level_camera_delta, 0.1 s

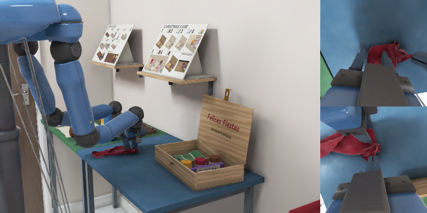R -139 607 1845, -9 86 50, 91 -13 40, 2. L -183 644 1938, 26 96 1, 22 -5 -97, 50. Base. Camera 662, 0 21 98, 100 1 0

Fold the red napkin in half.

R500500500500500500503 L500506497500500500488 B500500500
